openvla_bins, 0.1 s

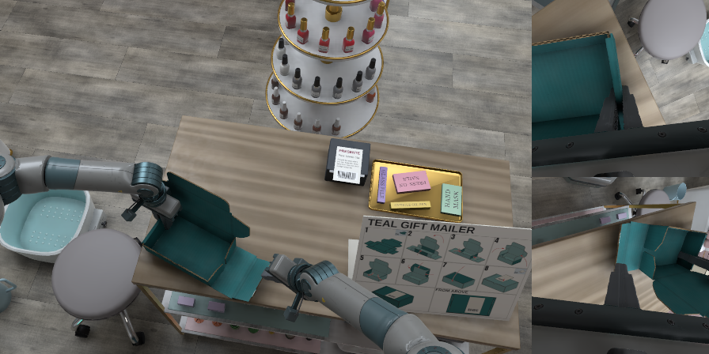R 5 252 1282, -43 12 89, -74 -61 -28, 0. L -289 133 1429, 0 49 87, -87 -43 24, 9. Base. Camera 1339, -1 -47 -88

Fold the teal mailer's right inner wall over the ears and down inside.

131 133 138 129 123 129 1 128 128 128 128 128 128 0 128 128 128
